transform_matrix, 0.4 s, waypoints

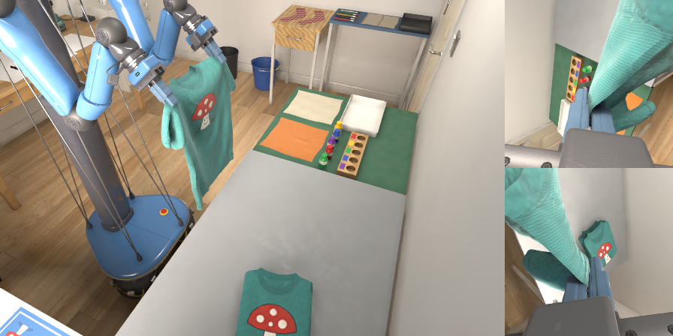R 505 -128 469, 67 -1 -74, 74 -1 67, 6. L 507 163 468, 67 0 -74, -74 0 -67, 7. Base. Camera 1025 -765 958, -29 67 -68, 92 40 1
right matrix: 0.009 0.743 0.669 0.505 1.000 -0.007 -0.006 -0.128 0.000 0.669 -0.743 0.469; gripper: 0.006
left matrix: -0.004 -0.743 0.669 0.507 -1.000 0.003 -0.003 0.163 0.000 -0.669 -0.743 0.468; gripper: 0.007
base: 0.000 0.000 0.000

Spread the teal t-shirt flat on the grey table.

right matrix: 0.003 0.754 0.657 0.484 1.000 -0.004 0.000 -0.128 0.003 0.657 -0.754 0.452; gripper: 0.000
left matrix: -0.003 -0.759 0.651 0.484 -1.000 0.001 -0.004 0.168 0.002 -0.651 -0.759 0.451; gripper: 0.000
